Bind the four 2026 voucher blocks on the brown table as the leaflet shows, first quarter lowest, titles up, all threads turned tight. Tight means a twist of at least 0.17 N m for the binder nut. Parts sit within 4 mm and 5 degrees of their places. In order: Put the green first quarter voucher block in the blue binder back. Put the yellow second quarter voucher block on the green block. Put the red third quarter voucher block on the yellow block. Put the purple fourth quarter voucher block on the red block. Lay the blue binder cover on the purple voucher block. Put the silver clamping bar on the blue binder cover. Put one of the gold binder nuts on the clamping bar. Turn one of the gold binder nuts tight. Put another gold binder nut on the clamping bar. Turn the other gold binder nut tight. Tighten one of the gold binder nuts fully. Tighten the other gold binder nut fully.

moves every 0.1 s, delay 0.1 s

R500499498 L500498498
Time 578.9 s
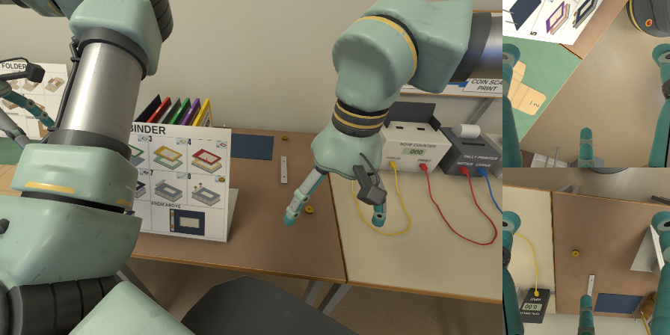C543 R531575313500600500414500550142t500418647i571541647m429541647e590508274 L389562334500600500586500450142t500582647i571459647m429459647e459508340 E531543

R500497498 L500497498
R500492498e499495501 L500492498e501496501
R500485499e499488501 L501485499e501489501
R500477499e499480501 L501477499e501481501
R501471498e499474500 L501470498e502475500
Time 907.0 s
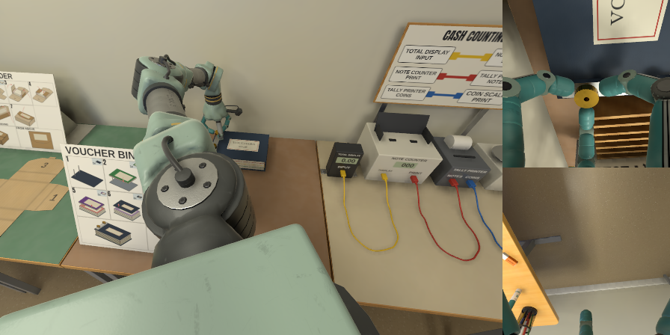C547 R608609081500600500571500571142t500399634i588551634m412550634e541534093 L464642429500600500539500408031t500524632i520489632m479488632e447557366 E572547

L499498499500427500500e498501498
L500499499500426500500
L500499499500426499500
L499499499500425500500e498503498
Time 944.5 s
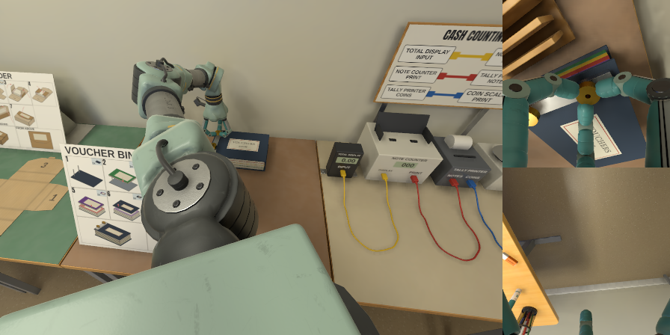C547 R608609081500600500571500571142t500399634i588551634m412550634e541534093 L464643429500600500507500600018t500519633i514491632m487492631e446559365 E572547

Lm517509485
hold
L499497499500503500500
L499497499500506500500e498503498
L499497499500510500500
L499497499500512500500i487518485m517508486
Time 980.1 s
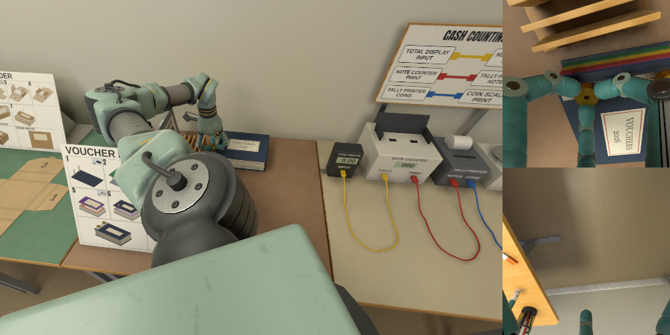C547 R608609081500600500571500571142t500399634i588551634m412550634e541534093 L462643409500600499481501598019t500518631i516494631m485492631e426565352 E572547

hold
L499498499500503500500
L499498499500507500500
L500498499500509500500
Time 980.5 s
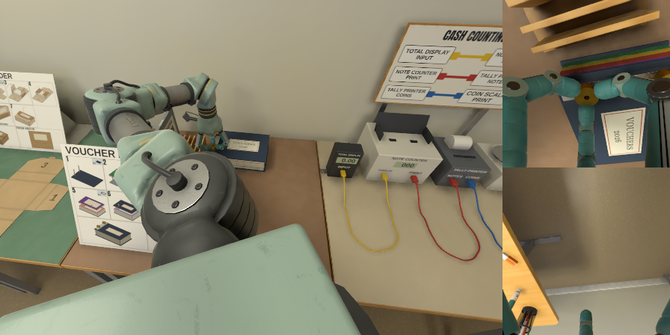C547 R608609081500600500571500571142t500399634i588551634m412550634e541534093 L462643409500600500482500598019t500518631i516494631m485492631e426565351 E572547

hold
hold
hold
hold
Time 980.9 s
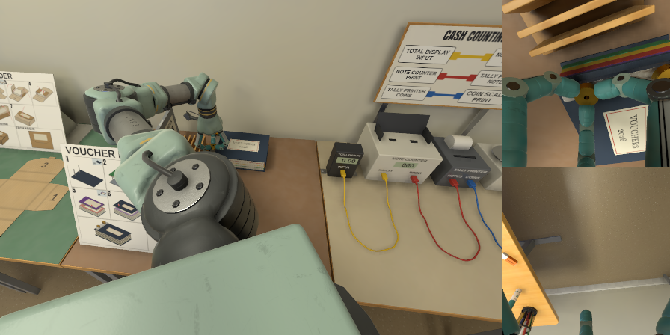C547 R608609081500600500571500571142t500399634i588551634m412550634e541534093 L462642409500600500488500599019t500518631i516493631m485492631e426565352 E572547

L499498499500505500500
L499498499500509500500
L499499499500509500500
hold
hold
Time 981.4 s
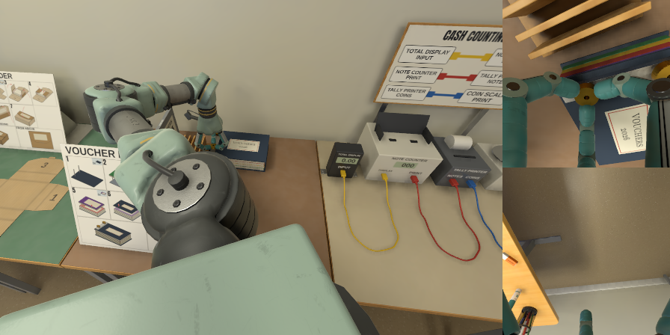C547 R608609081500600500571500571142t500399634i588551634m412550634e541534093 L462642409500600499494501600019t500518631i516492631m484492631e426564352 E572547

hold
L500499499500505500500
L500499499500509500500e499503498
L500499499500509500500
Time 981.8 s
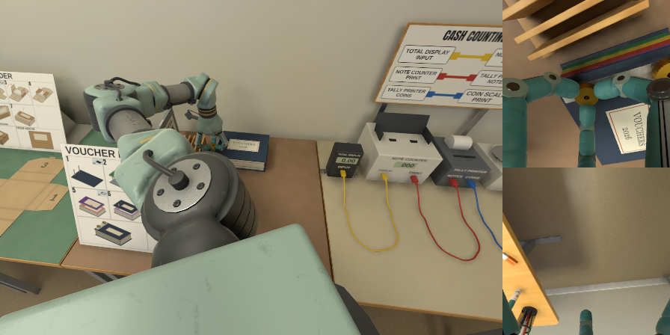C547 R608609081500600500571500571142t500399634i588551634m412550634e541534093 L462642409500600499496501600019t500518631i515492631m484492631e426564352 E572547

hold
hold
L499499499
hold
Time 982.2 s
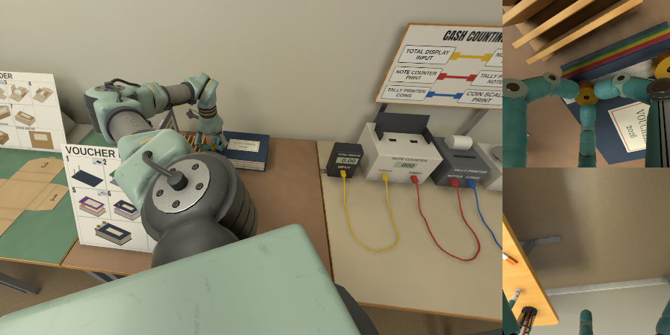C547 R608609081500600500571500571142t500399634i588551634m412550634e541534093 L462642409500600499503501600019t500518631i515491631m484493632e426565352 E572547

hold
L499498499500496500500t500492495i491508493m512504493
L499498499500491500500t500501500i499500500m501500500
L500498499500491500500t500502500i501499500m499499500
Lt500503500i502499500m497499500
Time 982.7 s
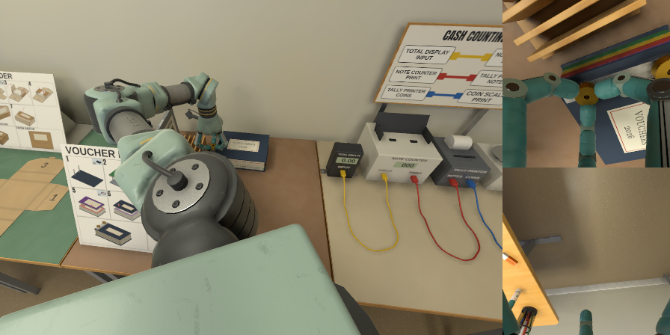C547 R608609081500600500571500571142t500399634i588551634m412550634e541534093 L462642409500600499497501600021t500519631i515491632m483493632e426565352 E572547

Lt500503500i503498500m497498500
Lt500503500i503498500m497498500
L499499500
Li502499500m498498500
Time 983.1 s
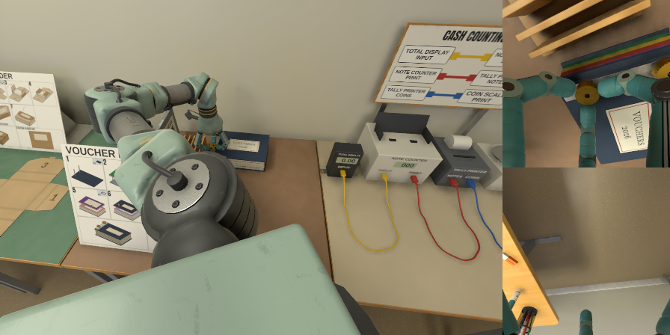C547 R608609081500600500571500571142t500399634i588551634m412550634e541534093 L462642409500600499494501600028t500523631i519489632m480491632e426565352 E572547

Lt500501501i502499500m499498500
hold
Lm500498501
Li501500501
L499500500
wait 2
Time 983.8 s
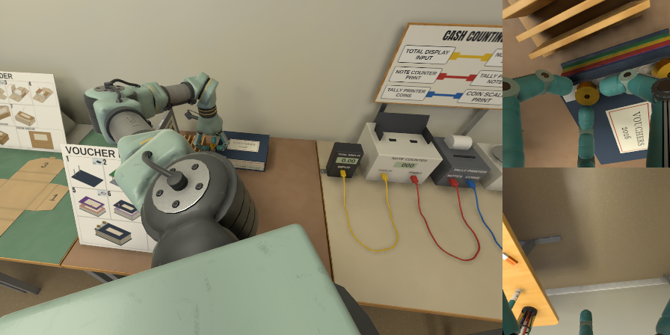C547 R608609081500600500571500571142t500399634i588551634m412550634e541534093 L462642409500600499495501600033t500524632i521488633m479488633e426565352 E572547

hold
Lt500501501i500499500m499500500
hold
Lt500501500
hold
L499497500500499499500
L499488501500498499500
L499478504500494500500
L501478513501480500500
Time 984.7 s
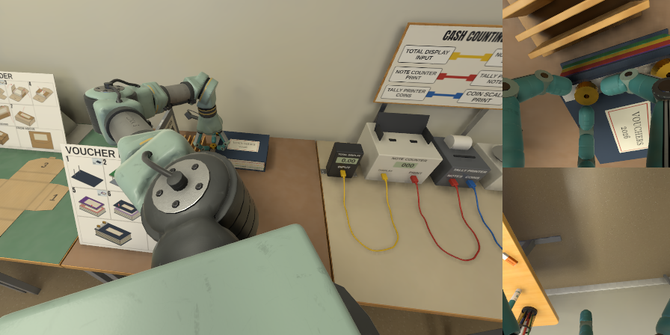C547 R608609081500600500571500571142t500399634i588551634m412550634e541534093 L462642409500600499494501600034t500525633i521487633m478488633e426565352 E572547

L503485523500464500500
L505493533500449500500e525505518
L505497539500442500500e532507522
L505498539501442500500e534506523
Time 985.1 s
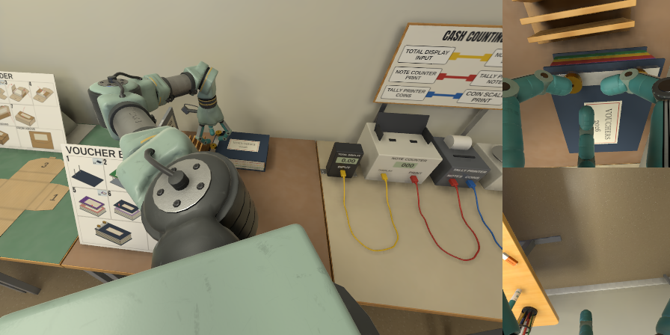C547 R608610082500600500571500571142t500399634i588551634m412550634e542534094 L462636415500600500462501593034t500525633i521487633m478488633e430563355 E572547

L504500535501448500500e533502521
L503505525501461500500e527502516
L501511516501474500500
L500516508501486500500
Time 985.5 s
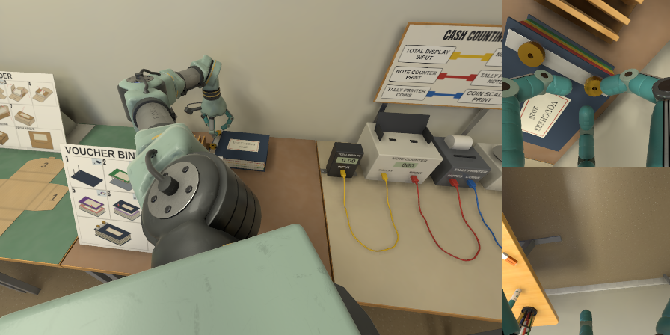C547 R608609081500600500571500571142t500399634i588551634m412550634e541534093 L464637427501600500416501555034t500525633i521487633m478488633e440564362 E572547

L499518504
L499513501
L499507500
L500502499500500500500
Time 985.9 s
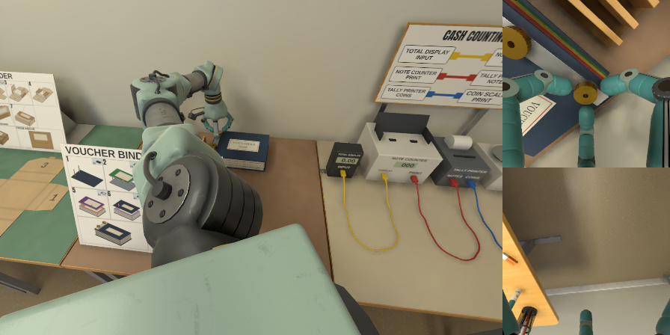C547 R608609081500600500571500571142t500399634i588551634m412550634e541534093 L464642429500600501410500544034t500525633i521487633m478488633e444566364 E572547

L499500499
hold
hold
L499498499t500491500i493505500m508504500
L500497499499500501500t500498499i497502498m503502498
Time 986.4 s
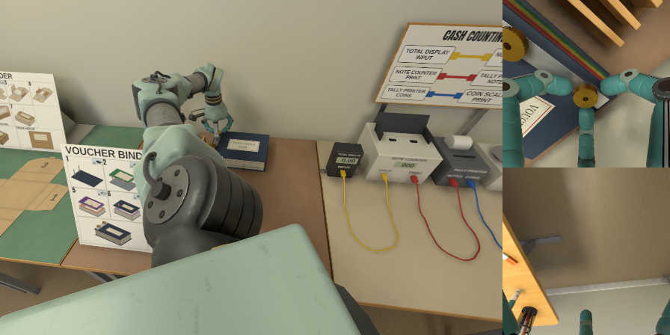C547 R608609081500600500571500571142t500399634i588551634m412550634e541534093 L464643429500600501410500544034t500525633i521487633m478488633e444566364 E572547

Lt500493496i490506493m511506493
Lt500497500i495503500m505502500
L499498499500500500500t500498501i501499501m499499501
Lt500499499i496503498m505502498
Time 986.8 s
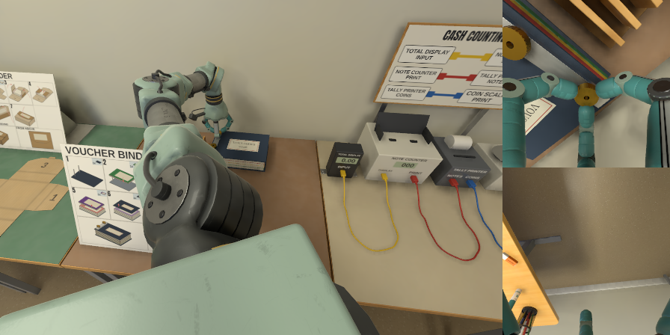C547 R608609081500600500571500571142t500399634i588551634m412550634e541534093 L464643429499600500410500544021t500519631i516491631m484491631e445566364 E572547

Lt500492494i486508489m514508489
Lt500486489i479512481m521512481
L499499500500504500500i481511484m520512483
L499499500500508500500t500487491
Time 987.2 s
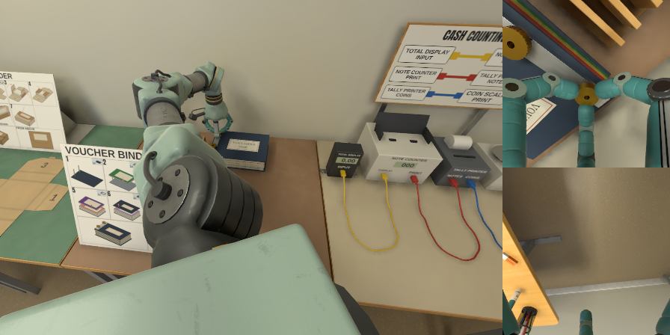C547 R608609081500600500571500571142t500399634i588551634m412550634e541534093 L464642429500600500410500544020t500519631i515491631m485491631e445566364 E572547

L499498500500511500500
L499498500500512500500
L499498500500512500500
L499498500500512500500
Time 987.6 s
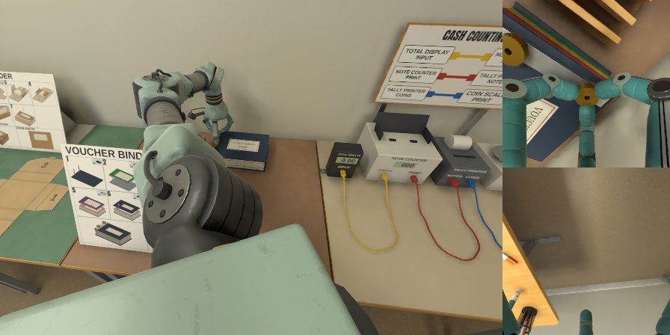C547 R608609081500600500571500571142t500399634i588551634m412550634e541534093 L464642429499600500415500553020t500518631i514490631m484492631e445565364 E572547

L499498500500512500500
L499498500500513500500
L499498500500513500500t500487492i483513485m522509483
L499498500500512500500
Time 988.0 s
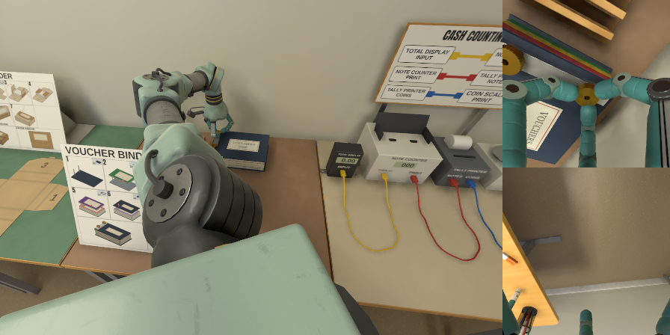C547 R608609081500600500571500571142t500399634i588551634m412550634e541534093 L464642429499600500423500564019t500518630i513489630m483494631e445565364 E572547

hold
L499499500500505499500t500488492i484515485m523507483
hold
hold
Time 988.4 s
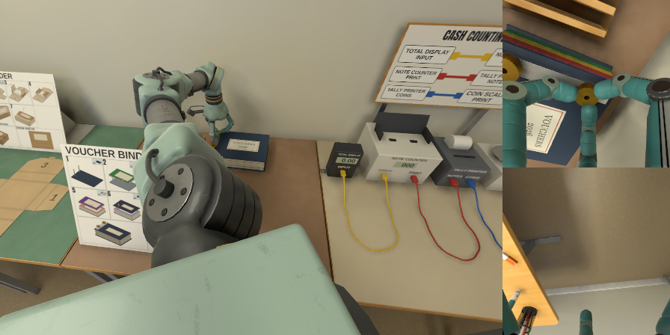C547 R608609081500600500571500571142t500399634i588551634m412550634e541534093 L464642429499600500430500571020t500518631i513488631m483494631e445564364 E572547

Li484516484m523506482
hold
L499499500500503500500
L499499500500507500500i485517484m524505482e500503499
L499499500500509500500
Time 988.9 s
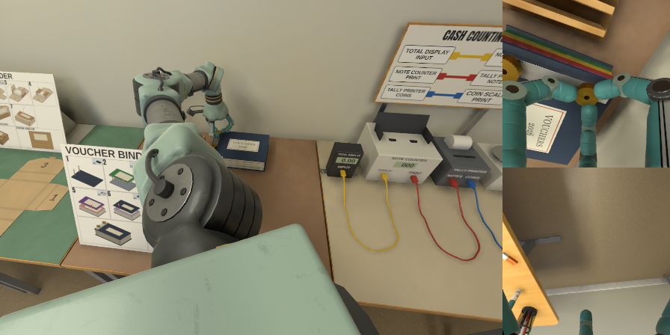C547 R608609081500600500571500571142t500399634i588551634m412550634e541534093 L464642429500600500431500572020t500518631i513488631m483494631e445564365 E572547

hold
hold
Li485519484m524504482
hold
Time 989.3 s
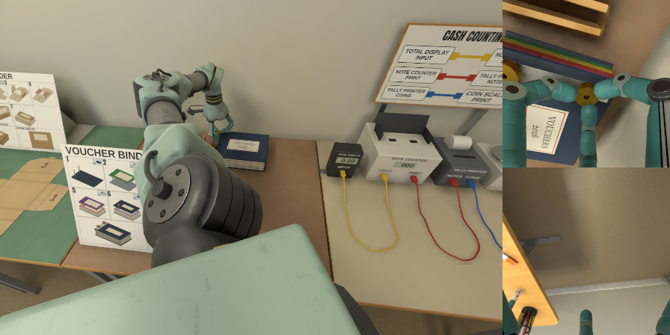C547 R608610081500600500571500571142t500399634i588551634m412550634e541534093 L464643429500600500436500577020t500518631i513488631m483494631e445565364 E572547

hold
L499499499500506500500i486520483m525503481
L499499499500509500500
L499499500500509500500
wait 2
